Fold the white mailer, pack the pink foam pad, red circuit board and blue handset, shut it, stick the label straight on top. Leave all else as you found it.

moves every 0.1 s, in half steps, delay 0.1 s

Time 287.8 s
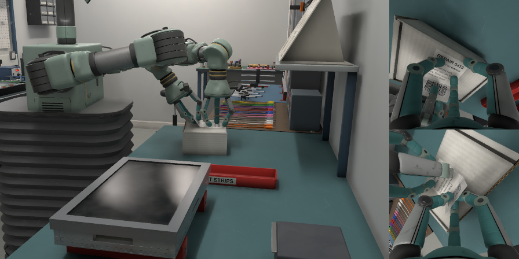C514 R503575598557582496418557501001t500491646i508505645m495504646e483510534 L521576594501600500585499447042t500529647i525486647m475485647e492521658

Rt500498500i501501500m499501500 Lm494500502
Rt500497500i503502500m497502500
Rt500496500i504502500m496502500
Rt500492500i507504500m488506500
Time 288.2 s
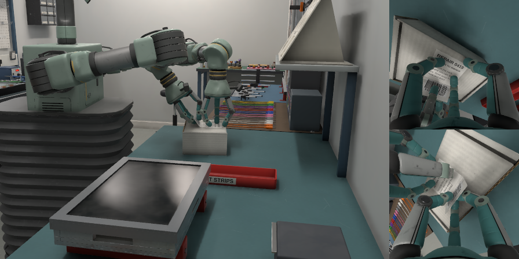C514 R503575598557582496418557501004t500489646i509506646m495505646e483510534 L521576594501600500585499447042t500529647i525485647m475485647e492521658

Rt500492501i509505501m484507501
Rt500494501m483507501 Lm493500501
Rm482505502 Li501498501
Rt500498500i501500500m488503501 Lt500503501
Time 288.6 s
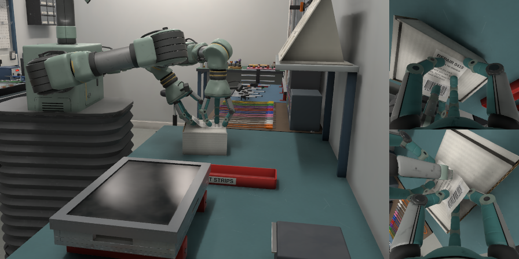C514 R503575598557582496418557501022t500480646i518511646m486510645e483510534 L522576593501600500585499447042t500529647i525485647m474486647e492521658

Rm500499501 Lm496499501
Rm505498500 Lm497499501
Lm498499501
Lt500504501
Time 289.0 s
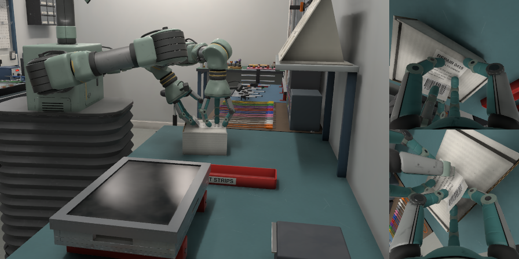C514 R503574598557582496418557501030t500478646i519511646m477512647e483510534 L522576593502600500585499447044t500529647i525485646m472486647e492521658

Lm499499501
Rm501500500 Li502498502m499498501
Lm500498501
Li502498502
Lm501498501
hold
Lt500504501
Lm502497501
hold
R498498499 Lm503497500
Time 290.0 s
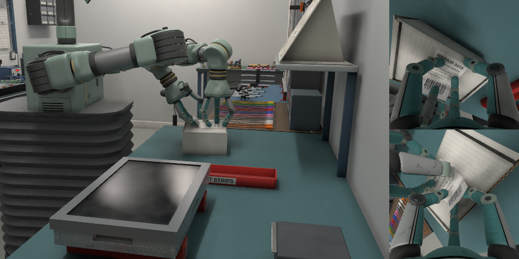C514 R503574598557582496418557501028t500478646i519511646m481511646e483510534 L521576593501600500585499447044t500529646i525486646m472486647e492521658

R494496500
R487494501 Li502497502
R481492501 Lt500504502m502498501
R479492500
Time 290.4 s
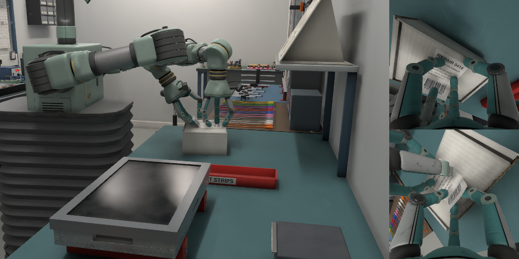C514 R501574598557582496418557501028t500478646i519511646m481511646e483510534 L521576593501600500585499447043t500529646i525486646m474485647e492521658

R477492500 Li502497503
R481494501 Lm502498500
hold
Lm502499500
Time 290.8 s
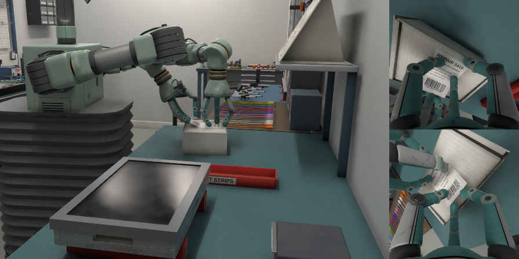C514 R497573598557582496418557501028t500478646i519511646m481511646e482508536 L521576593501600500585499447043t500529647i525486647m475484647e492521658

hold
Li503496502
Lm500501500
Lt500505501
hold
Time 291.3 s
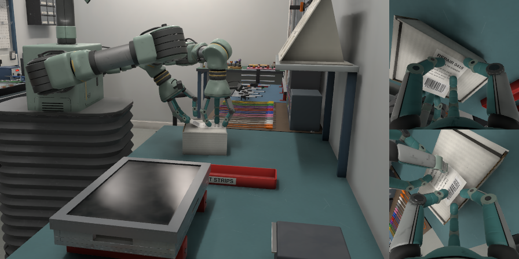C514 R497573598557582496418557501028t500478646i519511646m481511646e482508536 L521576593501600500585499447043t500529647i525486647m476484647e492521658

Lm500502500
hold
Lm499502500
Li503495502
hold
R500500500
Lm499502500
hold
Li503495503
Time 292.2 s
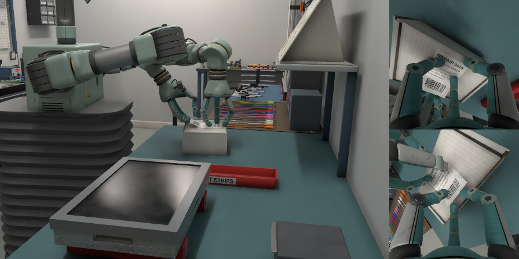C514 R497573599557582496418557501028t500478646i519511646m481511646e482508536 L521576594502600500585499447042t500529646i525486646m475486646e492521658

Lm499501500
hold
Li504494503m499500500
hold
L500498500500500500500
Lt500505502m499499500
Lm500499500
Lt500498499
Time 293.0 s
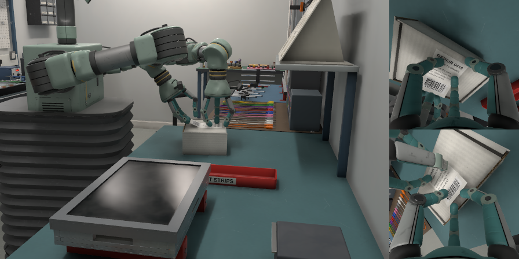C514 R498573598557582496418557501028t500478646i519511646m481511646e482508536 L522576593502600501584499446046t500533648i526483648m474486646e492520657

L495502503t500496499i504498501
L498496501500500500500t500496499
R498498499 Li503498500
Li503499500
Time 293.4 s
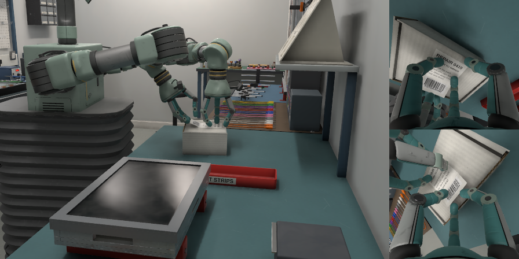C514 R497573598557582496418557501027t500478646i519511646m481511646e482508536 L522575593502600501584499447045t500531647i526483648m474485646e492520657

Li499502499
Li497503499
Li497503499
R492496500 L496498499t500504499i502500499m496497500
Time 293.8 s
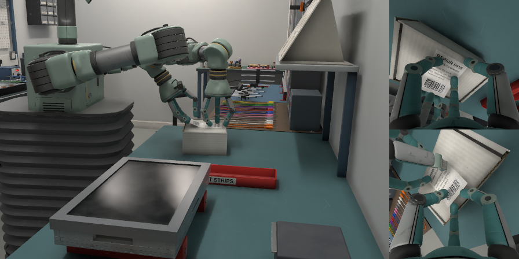C514 R497573598557582496418557501027t500478646i519511646m481511646e482508536 L522575593502600501584499447045t500530647i528483647m474485646e492520657

R470488502
R449472498501498498500 Lt500504500
R439436473500500500500
R445414437501506502500 L498494501
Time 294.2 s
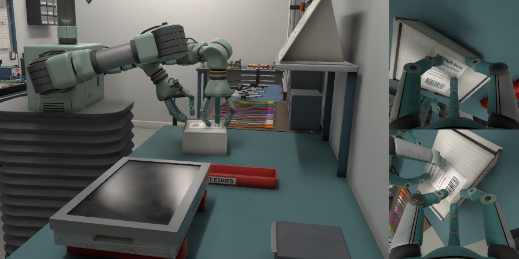C514 R493571598557582496418557500027t500478646i519511646m481511646e482506537 L522576593502600501585499447051t500534646i529483646m471483646e492520657

R460430398507522512500 L499484502499500504500
R472466370513536520500 L495474505
R477486361514542523500 L475470508
R478488363514542523500 L451476511
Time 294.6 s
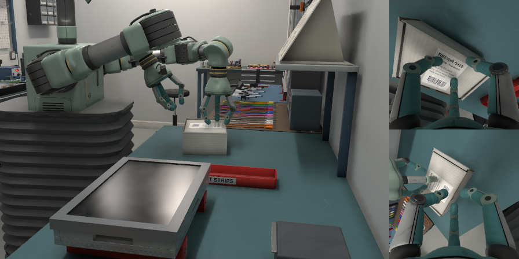C514 R485559582551585493415552512027t500478646i519511646m481511646e477499521 L522573594500600500585500447053t500535647i529483646m470483646e492519658

R474486368514542523500 L436488513
R472484370514542523500 L438504514
R474484370514542523500 L462526508
R476484369513542522500 L489538503
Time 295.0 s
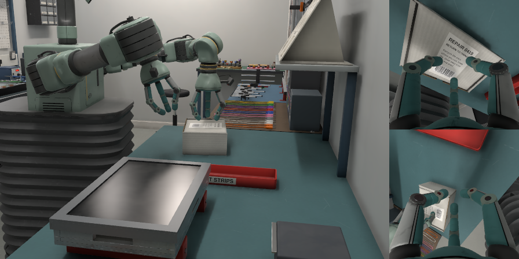C514 R480557556535593490416536541027t500478646i519511646m481511646e465504492 L512571596500600500585500447053t500535647i529483646m470483646e492518663

R476484369513540522500 L502540501499500502500
R474484368514540523500 L502530501
R474482370514542523500 L497520503499500496500
R476484369513542522500 L497518503501500490500
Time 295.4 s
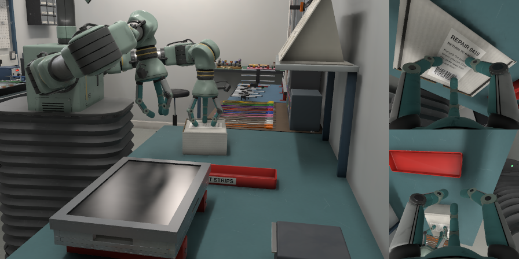C514 R476555530519598492426519565027t500478646i519511646m481511646e444510470 L511576596501600499585499447052t500533646i530483646m470483646e492522664

R478484369513540522500 L497518503499500487500t500502501i500500501
R479486380513536520500 L497518503499500487500
R485490425508524515500 Li500499502m500500502
R495494472
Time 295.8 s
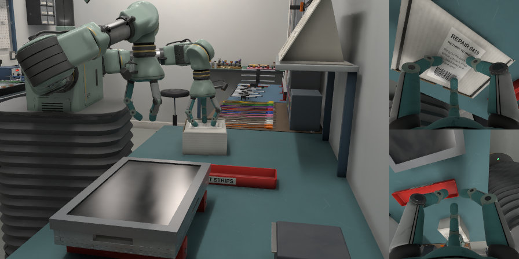C514 R471552505503600499444502583027t500478646i519511646m481511646e423515458 L510576596508600499584493447053t500535647i531483646m471483645e492522665

R500498500498502501500 L503518505501500498500m498499503
Li498498501
Lm498499503
L501508502501502498500t500506500i505494501m492495503
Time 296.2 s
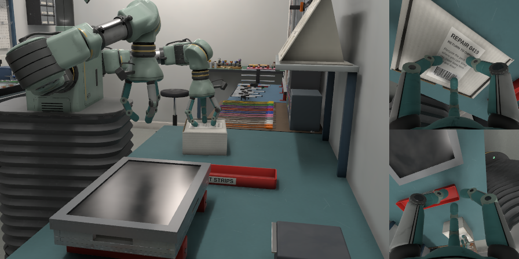C514 R470552501500600501448499586027t500478646i519511646m481511646e420515457 L510576596510600499584492447053t500535647i530484646m471483645e492521665

L504474495501506502500t500514500i514489501m482490503
L501442502501502504500t500513500i516488500m479488502
L487424538499482504500i510495499m485492500
L470434587498460501500i502500499m498499499e481472576
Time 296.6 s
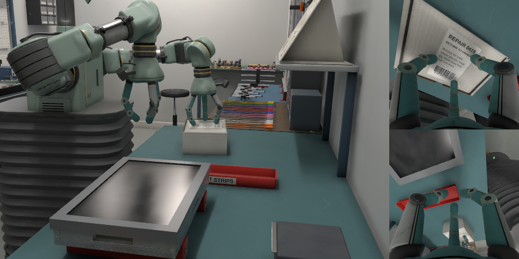C514 R471552501500600500448500586027t500478646i519511646m481511646e420516457 L511572595507600500583494445080t500546647i541475648m457475648e491518664

L459456624498442501500m504502499e473494611
L455474639497434503500i499502500e466512623
R501496502 L456478642499432504500
L457478640499434504500
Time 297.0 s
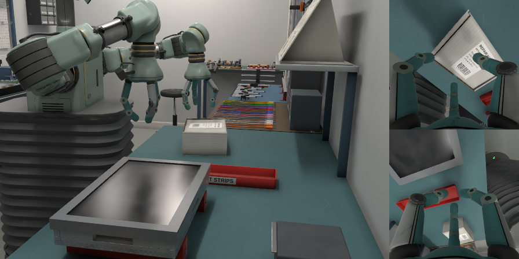C514 R470552501500600500448500586027t500478646i519511646m481511646e420515457 L506563611507600500595494469085t500549647i543474647m455474647e486515683

L456474637499434504500
L456474637499434504500
L456474637499434504500
L456476637499436504500
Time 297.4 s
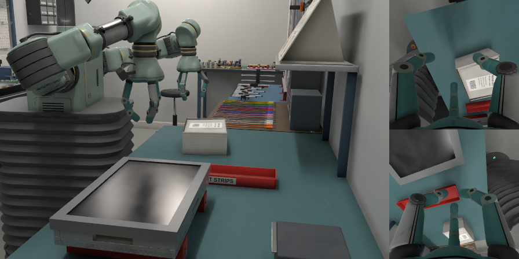C514 R470552501500600500448500586027t500478646i519511646m481511646e420516457 L496558641504600501598496519083t500549647i543475647m457475647e474516706

L456476637499436504500
L456476637499436504500
R498498501 L456474637499434504500
L460478620499442504500
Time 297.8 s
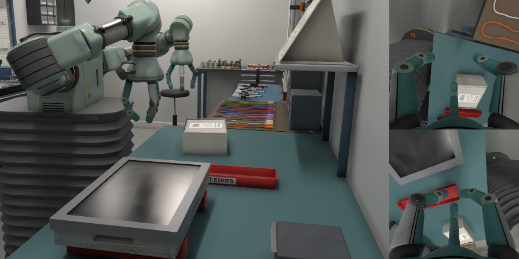C514 R470552501500600500448500586027t500478646i519511646m481511646e420515457 L488554667502600500581498558083t500549647i543475647m457475647e454517725

L475486574499464502500
L490494528
L499496504502498501500
hold
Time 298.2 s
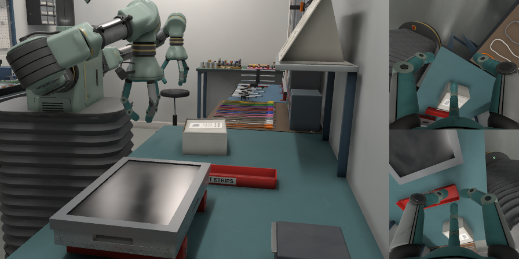C514 R470551502500600500448500586027t500478646i519511646m481511646e420515457 L482551683500600499563500578083t500549647i543475647m457475647e440518734

L499498498
hold
hold
hold
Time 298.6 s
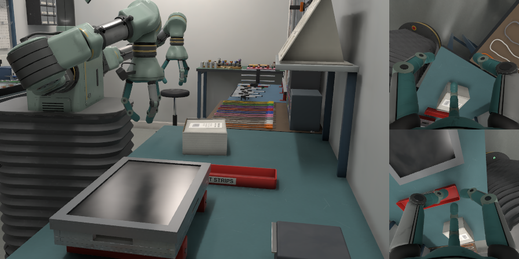C514 R470552501500600500448500586027t500478646i519511646m481511646e420515457 L483551683500600500563500578083t500549647i543475647m457475647e441518734

hold
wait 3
R496496499
hold
hold
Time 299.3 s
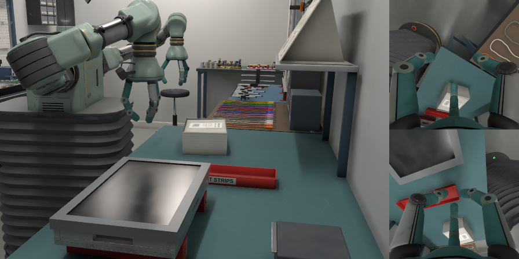C514 R470552501500600500448500586027t500478646i519511646m481511646e420515457 L483551683500600500563500578083t500549647i543475647m457475647e441518734

hold
hold
hold
hold
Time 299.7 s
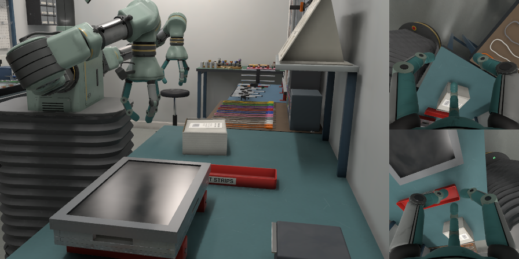C514 R470551501500600500448500586027t500478646i519511646m481511646e420515457 L483551683500600500563500578083t500549647i543475647m457475647e441518734

hold
hold
hold
hold
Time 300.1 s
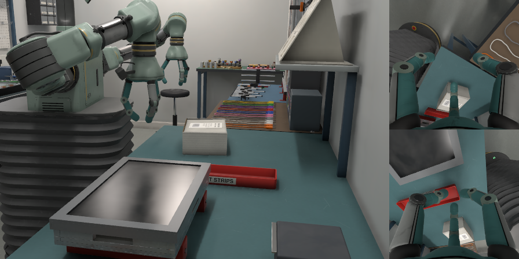C514 R470551501500600500448500586027t500478646i519511646m481511646e420515457 L483551683500600500563500578083t500549647i543475647m457475647e441518734

done
